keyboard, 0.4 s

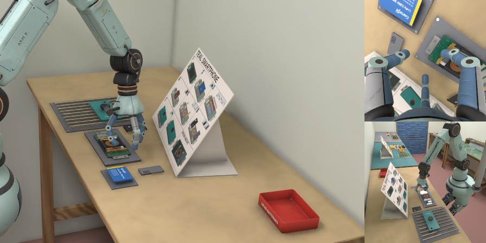R -101 851 1663, 9 98 -19, -40 21 89, 73, tips 0 -44 147, 39 22 147, -39 22 147. Base. Camera 907, 3 42 91, 100 -7 0

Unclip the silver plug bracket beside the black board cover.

> a53 f2 w63
